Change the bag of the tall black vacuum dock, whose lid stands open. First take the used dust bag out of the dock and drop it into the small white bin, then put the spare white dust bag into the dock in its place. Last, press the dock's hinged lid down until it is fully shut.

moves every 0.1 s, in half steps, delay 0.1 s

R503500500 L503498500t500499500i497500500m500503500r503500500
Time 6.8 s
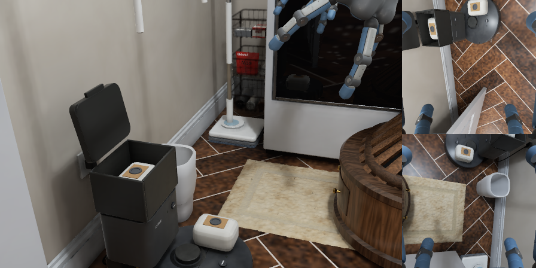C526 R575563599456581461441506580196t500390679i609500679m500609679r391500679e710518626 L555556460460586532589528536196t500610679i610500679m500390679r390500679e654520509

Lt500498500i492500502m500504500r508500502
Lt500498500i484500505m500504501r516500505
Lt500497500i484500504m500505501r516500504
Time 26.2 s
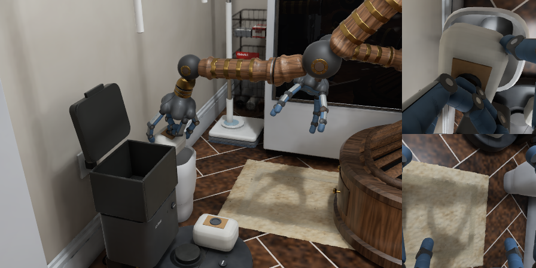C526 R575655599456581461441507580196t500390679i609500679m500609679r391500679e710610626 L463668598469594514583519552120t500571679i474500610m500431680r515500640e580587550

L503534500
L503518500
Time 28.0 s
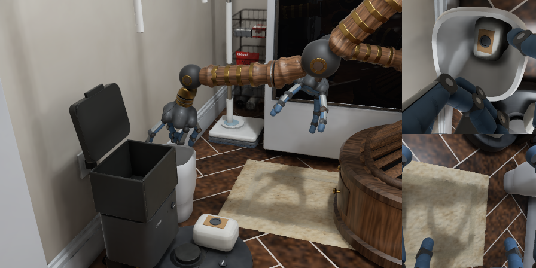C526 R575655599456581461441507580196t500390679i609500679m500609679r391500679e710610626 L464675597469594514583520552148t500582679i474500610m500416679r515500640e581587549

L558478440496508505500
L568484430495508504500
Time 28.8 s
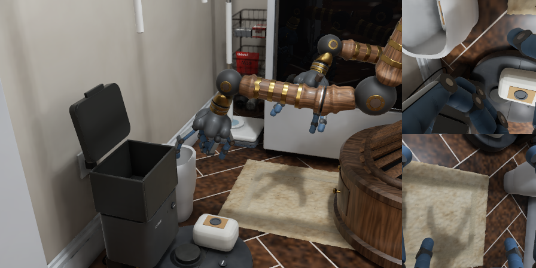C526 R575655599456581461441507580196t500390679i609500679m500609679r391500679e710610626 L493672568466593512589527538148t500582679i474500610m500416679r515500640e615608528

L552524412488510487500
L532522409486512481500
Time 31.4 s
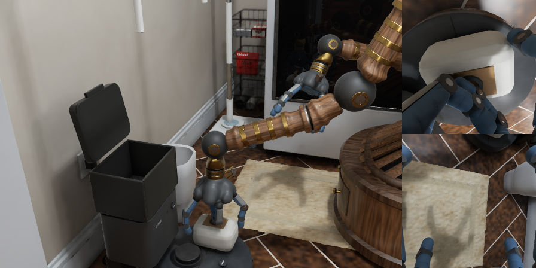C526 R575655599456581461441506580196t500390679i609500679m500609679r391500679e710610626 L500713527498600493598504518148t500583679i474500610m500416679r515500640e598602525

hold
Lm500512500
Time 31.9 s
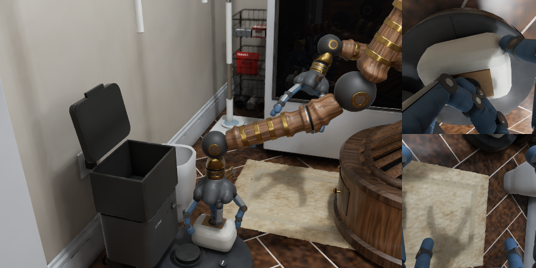C526 R575655599456581461441507580196t500390679i609500679m500609679r391500679e710610626 L500713527498600493598504518128t500570680i474500610m500423680r515500640e598603525

Lm500512499
Lm500512499
Lm500512499
Lm500512499
hold
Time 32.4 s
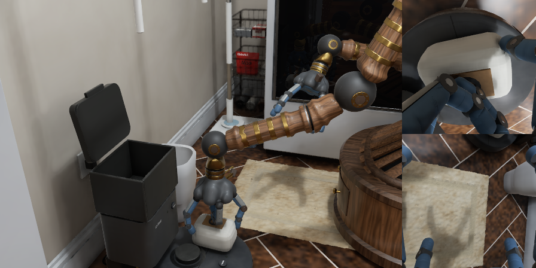C526 R575655599456581461441507580196t500390679i609500679m500609679r391500679e710610626 L500713527498600493598504518123t500570680i474500610m500428679r515500640e598603525

hold
L502480499m500511500
L502460499
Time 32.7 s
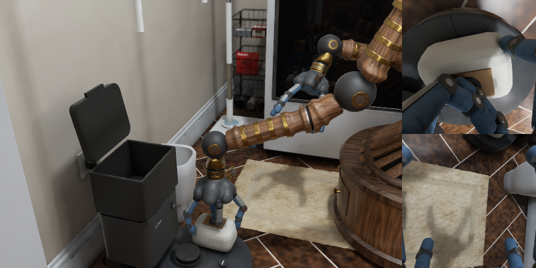C526 R575655599456581461441507580196t500390679i609500679m500609679r391500679e710610626 L500713527498600493598504518122t500570680i474500610m500429679r515500640e598603525

L501442502
L501432502m500510499
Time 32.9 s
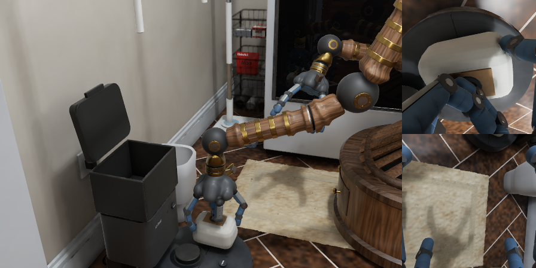C526 R575655599456581461441507580196t500390679i609500679m500609679r391500679e710610626 L500709527497600493598504518121t500570680i474500610m500430680r515500640e600604525

L500438500
L502454499
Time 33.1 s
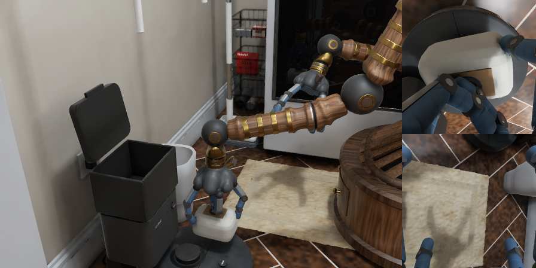C526 R575655599456581461441507580196t500390679i609500679m500609679r391500679e710610626 L500701527497600493598504518121t500571680i474500610m500430680r515500640e603605525

L502476499
L500492500
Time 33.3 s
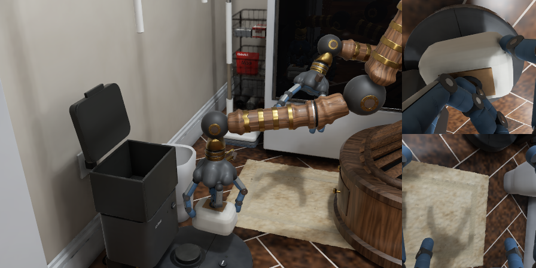C526 R575655599456581461441507580196t500390679i609500679m500609679r391500679e710610626 L501696527497600493598504518120t500571680i474500610m500431680r515500640e604605525

hold
hold
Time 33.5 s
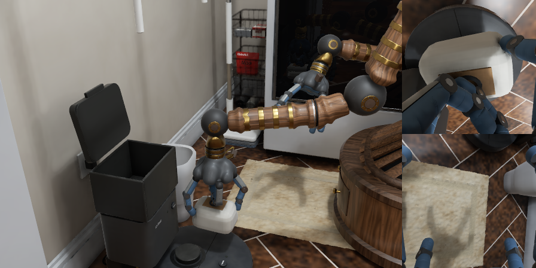C526 R575655599456581461441507580196t500390679i609500679m500609679r391500679e710610626 L501695527497600493598504518120t500571680i474500610m500431679r515500640e604605525

L502484493501506504500
L504468485500514507500
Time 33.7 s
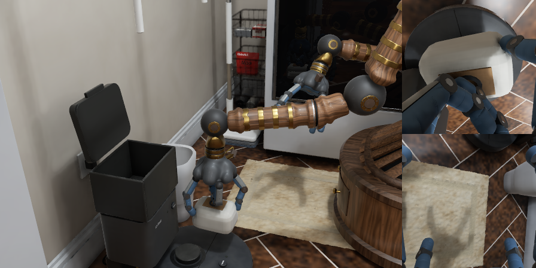C526 R575655599456581461441507580196t500390679i609500679m500609679r391500679e710610626 L501695527498600493598504518120t500571680i474500610m500431679r515500640e604605525

L507452475498520511500
L509440471499524516500
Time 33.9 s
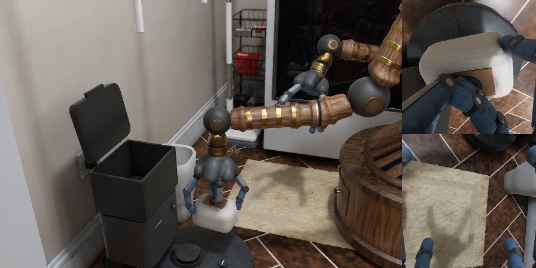C526 R575655599456581461441507580196t500390679i609500679m500609679r391500679e710610626 L501692526494600494599506513120t500570680i474500610m500431679r515500640e608607523

L509432468497528517500
L505428466497530517500
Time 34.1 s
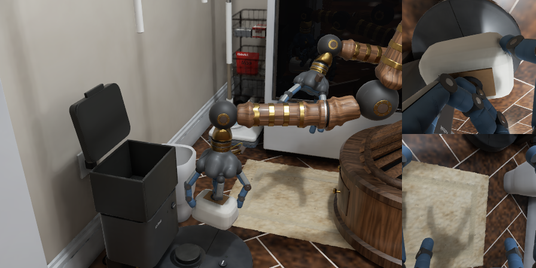C526 R575655599456581461441507580196t500390679i609500679m500609679r391500679e710610626 L501686522488599494599512504120t500570680i474500610m500431679r515500640e614609521

L500424470496532515500
L495422474495532514500
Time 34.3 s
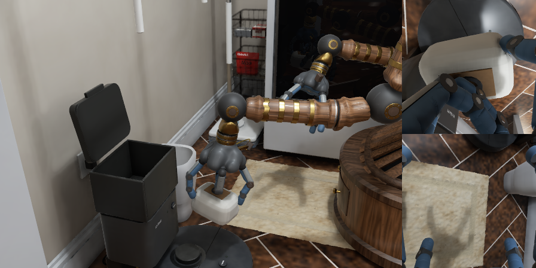C526 R575655599456581461441507580196t500390679i609500679m500609679r391500679e710610626 L502678519481598495598519492120t500570680i474500610m500431679r515500640e619610519

L491420477496532511500
L489420478494532509500
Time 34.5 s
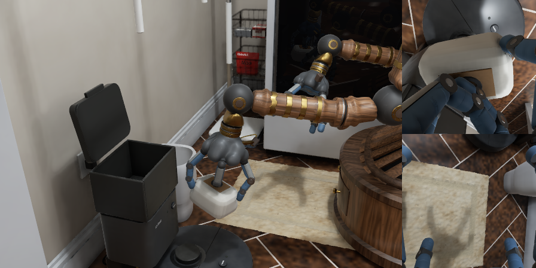C526 R575655599456581461441507580196t500390679i609500679m500609679r391500679e710610626 L501669516475597496595524480120t500570680i474500610m500431679r515500640e622611518

L484418482492532509500
L479416485492532509500
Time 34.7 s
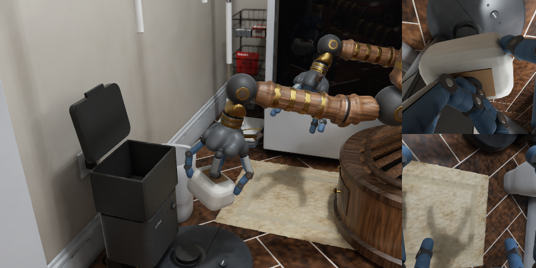C526 R575655599456581461441507580196t500390679i609500679m500609679r391500679e710610626 L500660513471596497591527468120t500570680i474500610m500431679r515500640e622611517

L473414490492532506500
L468414494490532503500
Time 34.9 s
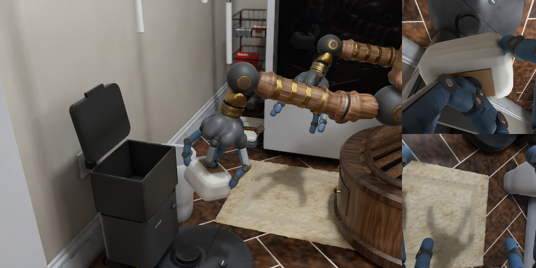C526 R575655599456581461441507580196t500390679i609500679m500609679r391500679e710610626 L497651512467595498585528456120t500570680i474500610m500431679r515500640e621610517

L466414498488532501500
L464416499488532501500
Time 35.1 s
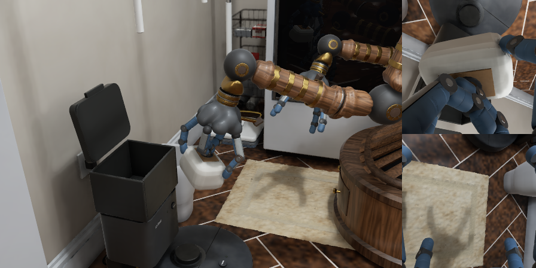C526 R575655599456581461441506580196t500390679i609500679m500609679r391500679e710610626 L494641511466594499578528444120t500570680i474500610m500431679r515500640e616609518

L457422499490532500500
L451434501490532497500
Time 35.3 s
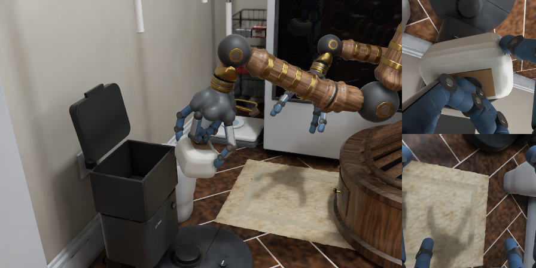C526 R575655599456581461441507580196t500390679i609500679m500609679r391500679e710610626 L490632511465594499570525433120t500570680i474500610m500431679r515500640e609607519

L444448504491532494500
L438460506491532492500
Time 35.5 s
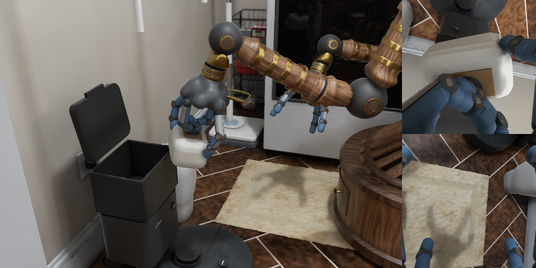C526 R575655599456581461441506580196t500390679i609500679m500609679r391500679e710610626 L484625511466594500561522424120t500570680i474500610m500431679r515500640e601604519

L432474508494530489500
L428486506495530486500
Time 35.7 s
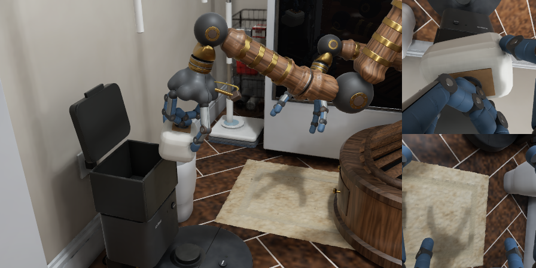C526 R575655599456581461441506580196t500390679i609500679m500609679r391500679e710610626 L477620512470595501552517416120t500570680i474500610m500431679r515500640e591600519

L424494509497530485500e408436503
L421500511497528485500
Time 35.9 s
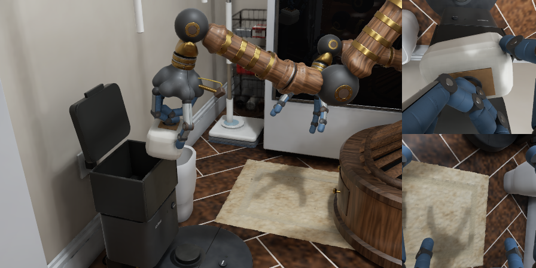C526 R575655599456581461441506580196t500390679i609500679m500609679r391500679e710610626 L469619512476597502542513410120t500570680i474500610m500431679r515500640e581594519

L422506512497528485500
L428514511497526485500
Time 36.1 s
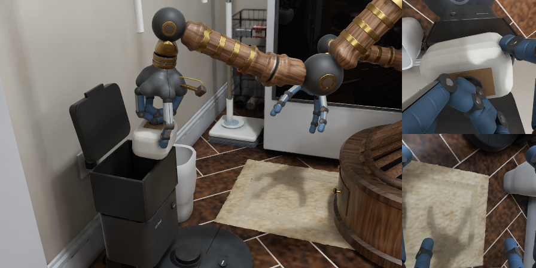C526 R575655599456581461441506580196t500390679i609500679m500609679r391500679e710610626 L460620514482598504533509406120t500570680i474500610m500431679r515500640e570585520

L446536510497518490500
L463562507496510495500
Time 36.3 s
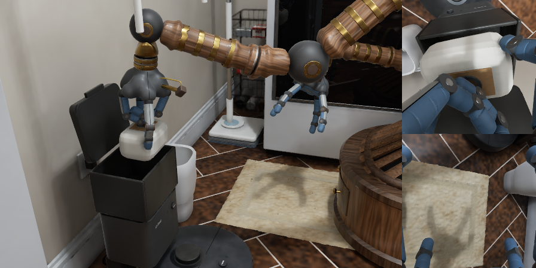C526 R575655599456581461441506580196t500390679i609500679m500609679r391500679e710610626 L452621515490599504523506403120t500570680i474500610m500431679r515500640e560576518

L478580507499504498500
L488586507
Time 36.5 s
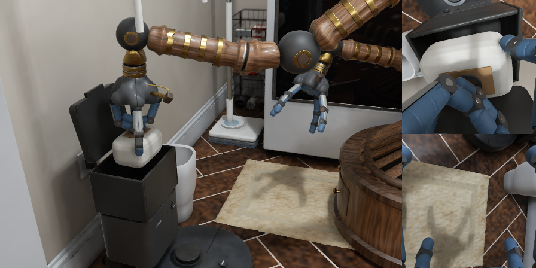C526 R575655599456581461441506580196t500390679i609500679m500609679r391500679e710610626 L448628515493600503519504402120t500570680i474500610m500431679r515500640e556571518

L492584506500500503500
L496580505
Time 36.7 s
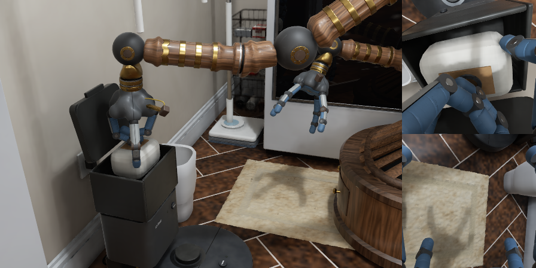C526 R575655599456581461441506580196t500390679i609500679m500609679r391500679e710610626 L446638516494600503518504402120t500570680i474500610m500431679r515500640e554569517

L496570505
L496560505500498503500
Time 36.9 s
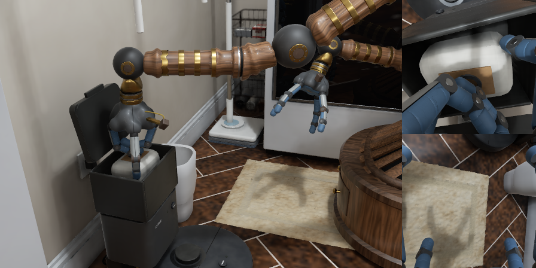C526 R575655599456581461441506580196t500390679i609500679m500609679r391500679e710610626 L445647516494600503518504402120t500570680i474500610m500431679r515500640e553567517

L498546504
L498534501
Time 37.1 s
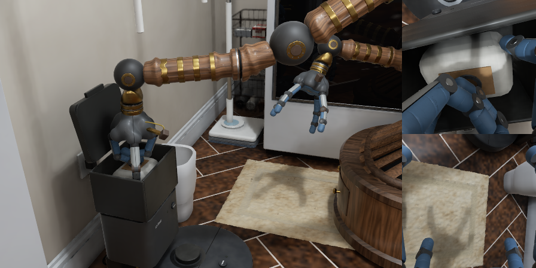C526 R575655599456581461441506580196t500390679i609500679m500609679r391500679e710610626 L445654517494600503518504402120t500570680i474500610m500431679r515500640e551565517

L500518500
hold
